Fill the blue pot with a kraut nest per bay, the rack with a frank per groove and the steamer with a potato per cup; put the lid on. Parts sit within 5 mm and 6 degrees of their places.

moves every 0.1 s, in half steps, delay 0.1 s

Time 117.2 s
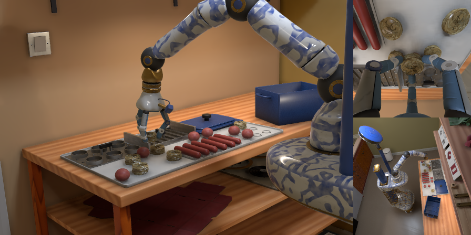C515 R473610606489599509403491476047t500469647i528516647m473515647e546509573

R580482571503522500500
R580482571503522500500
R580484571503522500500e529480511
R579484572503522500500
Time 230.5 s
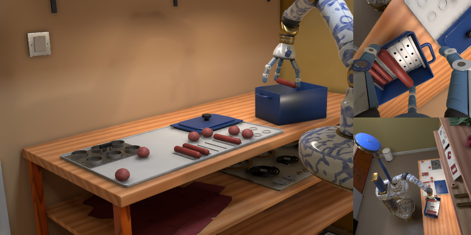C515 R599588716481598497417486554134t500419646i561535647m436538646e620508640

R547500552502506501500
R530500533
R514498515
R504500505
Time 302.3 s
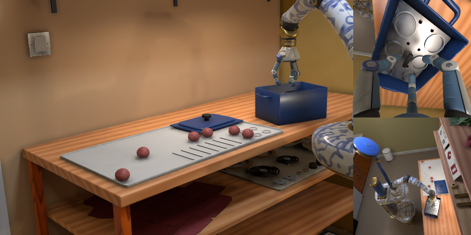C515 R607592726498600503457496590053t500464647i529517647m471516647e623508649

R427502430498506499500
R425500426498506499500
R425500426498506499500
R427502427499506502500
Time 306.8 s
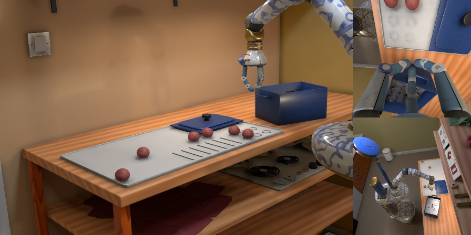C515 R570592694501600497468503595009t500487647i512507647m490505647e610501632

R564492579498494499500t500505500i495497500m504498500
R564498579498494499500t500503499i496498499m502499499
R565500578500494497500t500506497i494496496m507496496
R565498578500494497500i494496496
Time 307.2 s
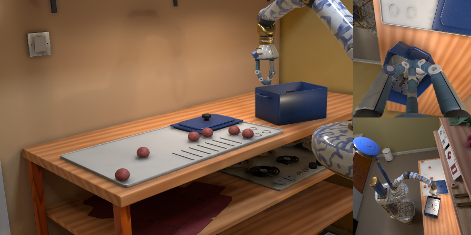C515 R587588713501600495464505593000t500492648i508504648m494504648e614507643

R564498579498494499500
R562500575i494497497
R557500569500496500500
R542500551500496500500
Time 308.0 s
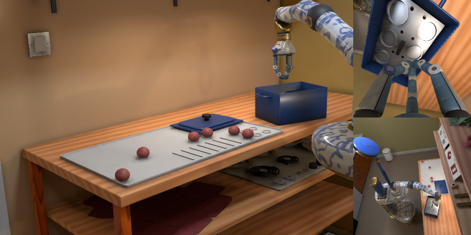C515 R608588739502600494459507591000t500493647i507504647m494504647e624527663

hold
Rt500505498
R498500496t500504498i495497497m506497497
R489502485500502500500t500496499i501501499m499501499
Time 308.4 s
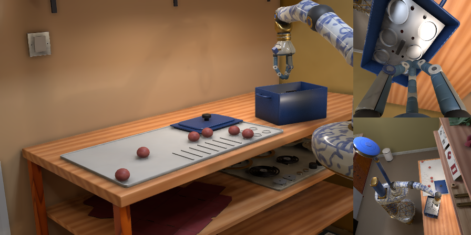C515 R608588739502600494458507590000t500493647i507504647m494504647e624527663

R476502471501504498500t500482500i514508500m485508500
R458502449503506500500t500475500i521512500m477513500
R445504432502508501500t500478500i520511500m479512500
R437506422502508501500
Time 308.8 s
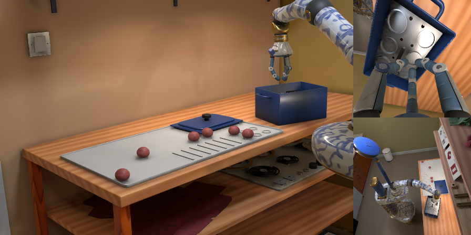C515 R603589732503600494460506592025t500477647i517510647m483510647e620519657

R435508422503508500500e466452437
R435506422502508501500m498501500e466460440
R434506420502508501500e476466444
R434508420502508501500e479472446
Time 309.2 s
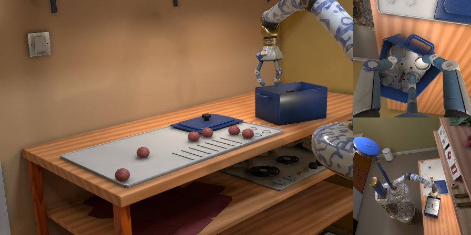C515 R588591715502600496466504594052t500466647i529517647m471517647e613508644

R434510420502508501500e478476451
R435514422500508500500
R435520422500508500500
R436528424502508501500
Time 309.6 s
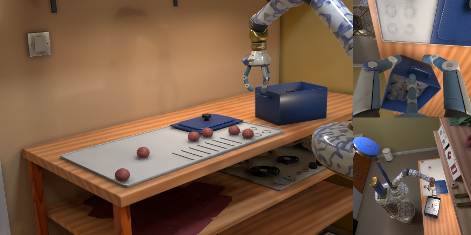C515 R574593698501600498472503596053t500465647i530517647m471517647e608502632

R440534426502508501500
R441540427502508501500
R442544430502506501500
R444544434500506503500
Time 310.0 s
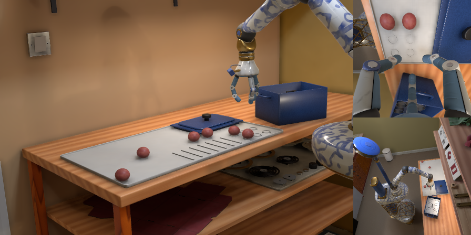C515 R560601681501600499478501598053t500465647i530517647m471517647e603502624

R449542440500506503500
R463532455502504501500
R476520468500502500500
R489510485
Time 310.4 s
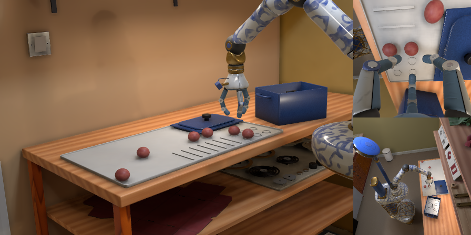C515 R549610668500600500482500598053t500465647i530517647m471517647e597504619

R497502498
hold
hold
R500514500
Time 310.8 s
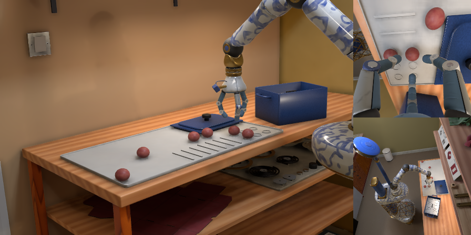C515 R547611666500600500483500599053t500465647i530517647m471517647e596505619

R500530500
R500544500
R500550500t500503500i498499500m503498500
R501544498t500506500i496498500m505497500
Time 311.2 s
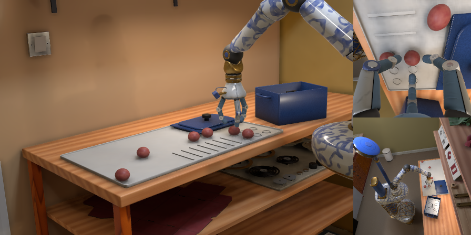C515 R547619666500600500483500599052t500465647i530517647m471517647e593507620

R500528500i496498500m505497500
R502514501502500501500t500506500i496498500m505497500
Rt500506500i496498500m505497500
Rt500501500i499500500m505497500
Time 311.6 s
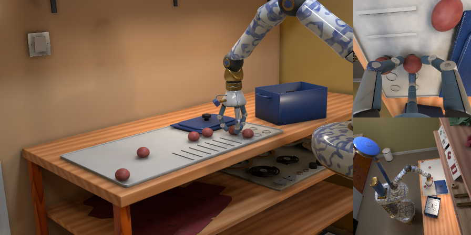C515 R547624666500600500483500599041t500472647i526515647m477514647e591510622

Rm502498500
R500500500t500510496i489494496m510494495
Rt500517493i481489491m518490490
R500496500t500518493i480488491m519489490
R502480501
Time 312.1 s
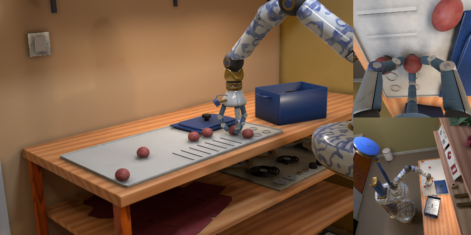C515 R547624666500600500483500599037t500474647i525514646m479513647e591510622

R504462505
R516444519t500515494
R530430538498496499500
R542430551498494499500
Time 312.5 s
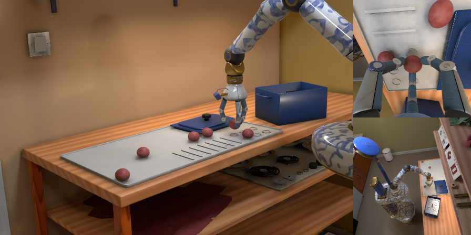C515 R549616668500600500483499599035t500475646i524514646m480513646e595506621

R551436560498494499500t500517493i479487489m520487489
R554440562497494498500t500520491i476485487m523486487
R555442565497494498500t500517493i479486489m520487489
R555448568498494499500t500516493i481488490m518488490
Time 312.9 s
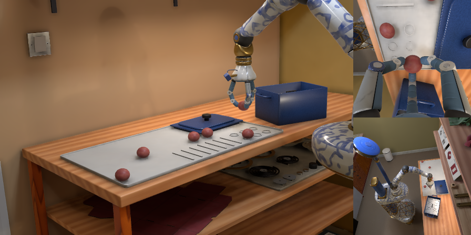C515 R559602680500600499478501598035t500475646i524514646m480512646e603502625

R558454570498492499500t500515494i482488491m517489491
R562464572498492499500
R564474576498492499500
R565484578498492499500
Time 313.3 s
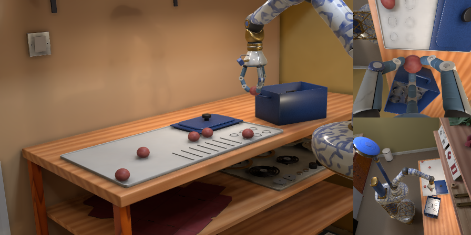C515 R572591696501600498473503596035t500475646i524514646m480512646e609501631

R565492578498492499500
R565498578498492499500
R565498578498492499500t500517493i480487490m519488490
R565498578498492499500t500516494i482488491m517489491
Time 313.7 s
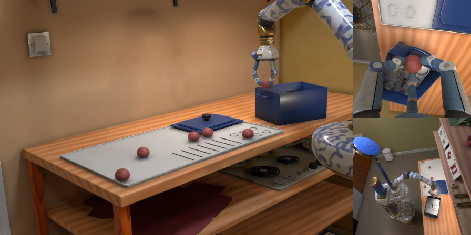C515 R587589713502600496467504594035t500475646i524514646m480512646e614507642

R564500579498492499500
R564500576498492499500t500517493i480487490m518488490
R558500570498494499500t500519492i478486488m521487488
R542498551500494500500t500521490i475485486m523485486
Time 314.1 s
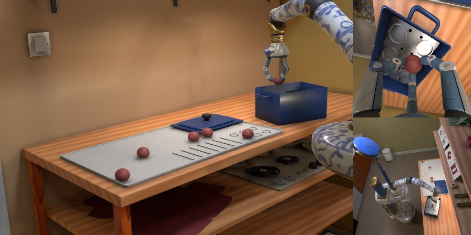C515 R601589730502600494461507592035t500475646i524514646m480512646e620518656

R528500534t500522490i474484485m524485485
R514500515t500519492i477486488m521486488
Rt500515493i482488491m517489491
hold
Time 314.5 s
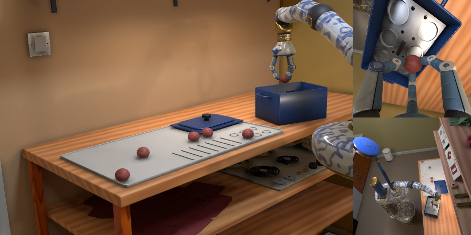C515 R608589738502600494458507591035t500475646i523514646m480512646e624526663

hold
Rt500516494
R499502502
R499516502
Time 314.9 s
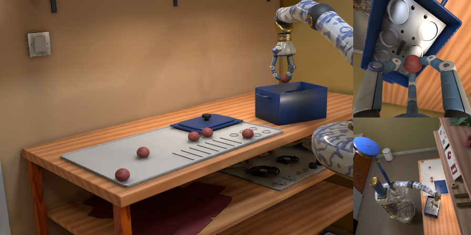C515 R608589738503600494458507591035t500475646i524514646m480512646e624526663

R500532503
R499548504
R498558506
R498546506
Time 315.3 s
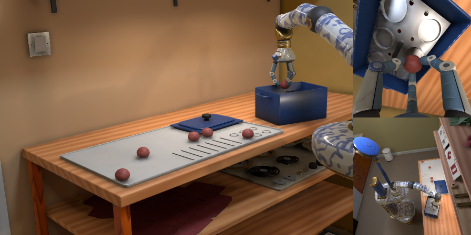C515 R608597739503600494459507591035t500475647i524514646m480512646e623528664

R499530502t500512495i486491494m513492494
R500514500t500504498i495497498m504497498
Rt500499500i501500500m499500500
Rt500499500i501501500m499501500
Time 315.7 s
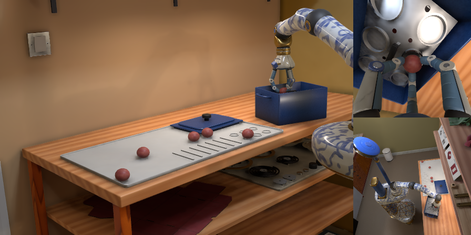C515 R608603740503600494458507591036t500474647i524514646m479512646e623530665

Rt500498500i502501500m499501500
Rt500496500i503502500m496503500
Ri501501500m495502500
hold
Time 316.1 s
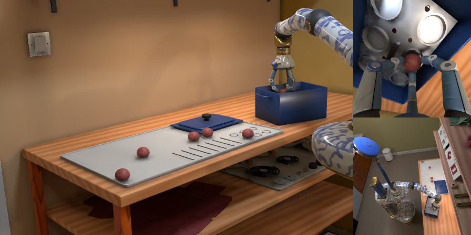C515 R608603740503600494458507591042t500471647i526515646m477514646e623530665

hold
hold
R501480498
R501460496t500497500i503502500m497502500
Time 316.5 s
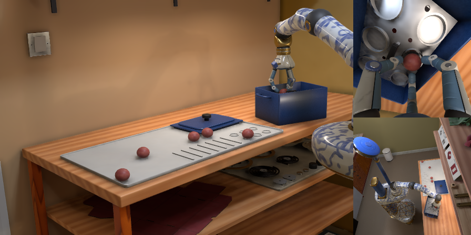C515 R608603740503600494458507591045t500469647i526515646m474515646e623530665

R500450483
R493452468500504500500t500497500
R468468455501510498500e474452460
R444490444501514498500e462458454
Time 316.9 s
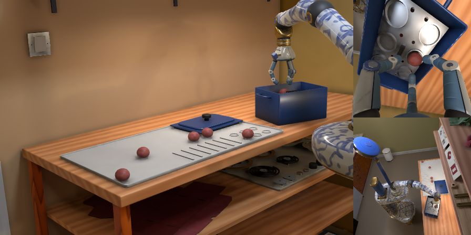C515 R607593736502600494460506591051t500467647i529517646m471516646e623523661

R427500437501518498500e461460451
R423500432500520500500e462464449
R420500429500520500500
R420500429503520500500
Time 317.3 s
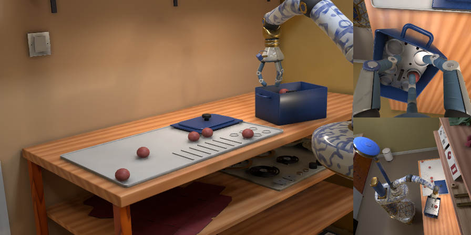C515 R590592721502600495474506596052t500466647i529517646m471517646e614514650

R420502429503520500500
R420502429500520500500
R421504432500520500500
R421508432502520501500
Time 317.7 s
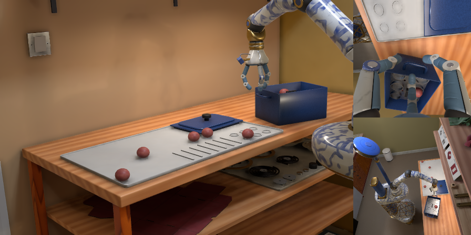C515 R573593705502600496489504599052t500466647i529517646m471517646e606509639

R420512429502520501500
R420514429502520501500
R422518431502520501500
R421520432502520501500
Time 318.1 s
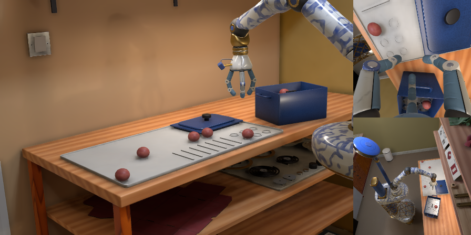C515 R555596690502600497505503600052t500466647i529517646m471517646e599508630

R421522432502520501500
R421522432502520501500
R422522431502520501500
R423522432502520501500
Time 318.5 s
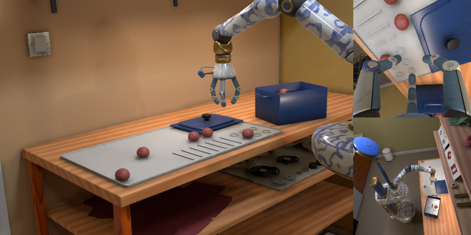C515 R537601675501600498520501598052t500466647i529517646m471517646e591511622

R422520431500520503500
R422520431500520503500
R422522431502520501500
R422522433502518501500
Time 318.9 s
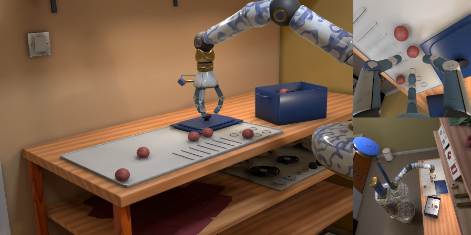C515 R520606659501600499536501593052t500466647i529517646m471517646e583517615

R424522434500518503500
R430520439500518503500
R447514453502514501500
R466510469502508501500
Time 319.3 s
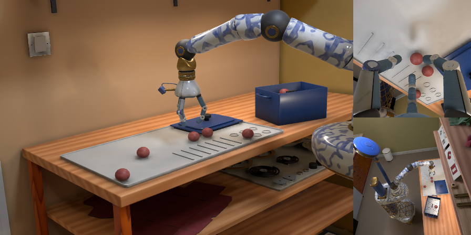C515 R504610645501600500548500588052t500466647i529517646m471517646e574528610

R483504486500504503500
hold
hold
hold
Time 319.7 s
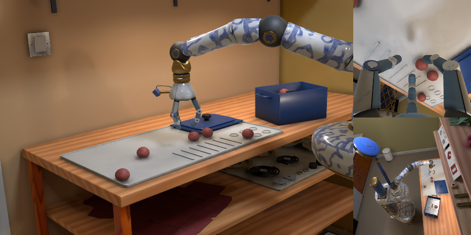C515 R500611643500600500551500586052t500466647i529517646m471517646e572532608

hold
B500505500
B500513500
B500522500
B500530500
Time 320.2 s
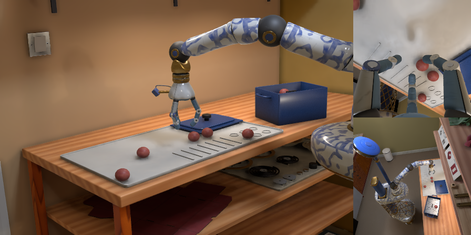C515 R499611641499600500551500586052t500466647i529517646m471517646e570532607

B500537500
B500542500
B500544500
B500545499
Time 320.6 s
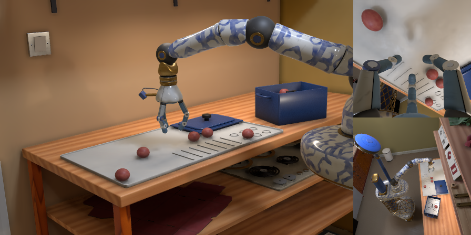C515 R487611630500600500551500586052t500466647i529517646m471517646e559532596

B500543499
B500540500
B500535500
B500529500
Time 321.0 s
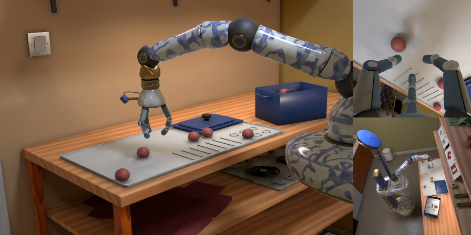C515 R473611617500600500551500586052t500466647i529517646m471517646e546532583

B500520500
B500511500
hold
hold
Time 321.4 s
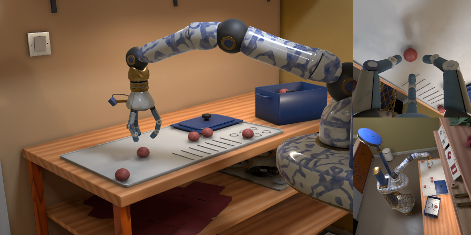C515 R467611610500600500551500586052t500466647i529517646m471517646e539532576

hold
hold
hold
R502514497
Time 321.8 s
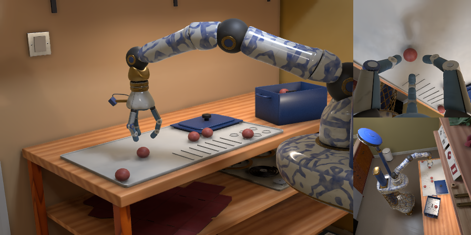C515 R467611611500600500551500586052t500466647i529517646m471517646e539532576

R502530494
R502544494
R502552494t500503500i498499500m502499500
R502544497t500505500i496498500m504498500
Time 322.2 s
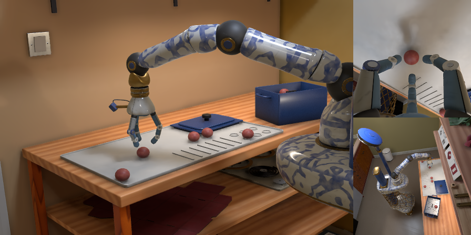C515 R467616610500600500551500586052t500466647i529517646m471517646e538534576

R500528500t500505500
R500514500t500505500i497498500m504498500
Rt500505500i497498500m504498500
Rt500499500i497498500m504498500
